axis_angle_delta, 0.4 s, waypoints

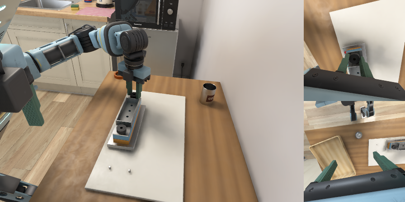R 398 -167 319, 0 0 -100, 0 100 0, 110. L 519 292 95, 0 0 -100, 85 -53 0, 31. Base. Camera 568 -329 529, 3 80 -60, 100 0 5

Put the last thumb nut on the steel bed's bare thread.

right position: 0.0 0.0 0.0
left position: 0.0 0.0 -0.3; rotation: 0.00 0.00 -1.00 11.4; gripper: 4.6
